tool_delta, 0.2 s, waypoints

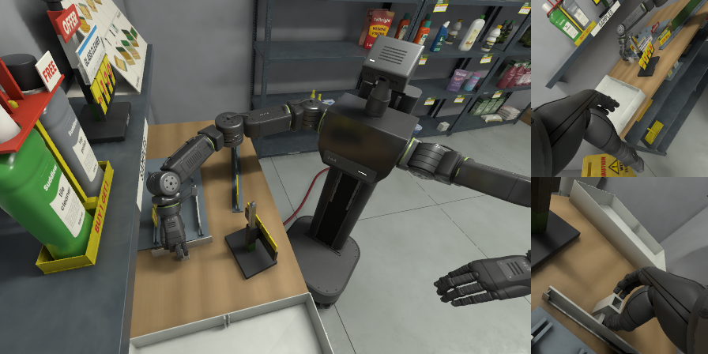R -196 697 402, 0 100 0, 33 0 -94, 35, tips 13 15 105, 20 63 106, 5 62 106, -8 33 55, -18 33 50. L 414 461 201, 0 100 -1, 100 0 -4, 81, tips 13 10 103, 18 -89 104, 3 -90 105, -11 -90 102, -24 -88 86. Base. Camera 1609, 5 70 72, 100 -7 0

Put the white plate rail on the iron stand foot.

R500501513500500500490t500504500i500494500m500494500r500500500l501500499 L500500500 B500500500
